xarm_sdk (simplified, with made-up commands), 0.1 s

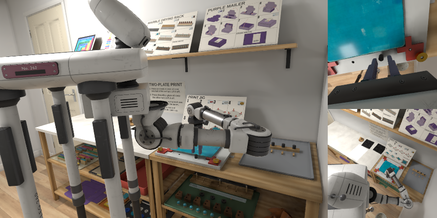R 446 253 858, 0 2 -100, 82 -57 -1, 29. Base. Camera 281 -719 1326, 1 97 -23, 100 -3 -7
arm.set_servo_cartesian([446.3, 253.0, 858.2, -179.5, -0.7, 55.1])
arm.set_gripper_position(221)
base.move(0.0, 0.0, 0.0)

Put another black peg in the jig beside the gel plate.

arm.set_servo_cartesian([483.7, 253.6, 884.7, -179.5, -1.0, 53.7])
base.move(-0.1, 0.1, 0.0)
